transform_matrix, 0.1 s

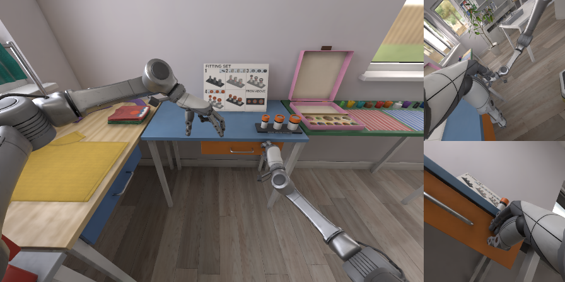R 778 -283 693, 85 -1 -52, 52 0 85, 14, tips 16 34 135, 25 65 135, 6 64 135, -10 44 71. L 596 28 933, -1 -14 -99, 9 99 -14, 104, tips 9 10 133, 26 -112 135, 7 -112 136, -11 -44 72. Base. Head 0 38. Camera 140 0 1255, 79 0 -62, 0 -100 0
right matrix: 0.009 0.522 0.853 0.778 1.000 -0.004 -0.008 -0.283 -0.001 0.853 -0.522 0.693; gripper: 0.014; thumb: 0.016 0.034 0.135; index: 0.025 0.065 0.135; middle: 0.006 0.064 0.135; ring: -0.010 0.044 0.071
left matrix: -0.996 0.090 -0.011 0.596 0.091 0.986 -0.139 0.028 -0.002 -0.140 -0.990 0.933; gripper: 0.104; thumb: 0.009 0.010 0.133; index: 0.026 -0.112 0.135; middle: 0.007 -0.112 0.136; ring: -0.011 -0.044 0.072
base: 0.000 0.000 0.000
head: 0.001 0.663

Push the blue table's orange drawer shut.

right matrix: 0.009 0.528 0.849 0.784 1.000 -0.004 -0.008 -0.284 -0.001 0.849 -0.528 0.692; gripper: 0.018; index: 0.026 0.069 0.136; middle: 0.007 0.069 0.136; ring: -0.011 0.043 0.071
left matrix: -0.996 0.090 -0.012 0.596 0.091 0.986 -0.139 0.028 -0.001 -0.139 -0.990 0.933; thumb: 0.008 0.010 0.133; index: 0.025 -0.113 0.135; ring: -0.011 -0.044 0.071
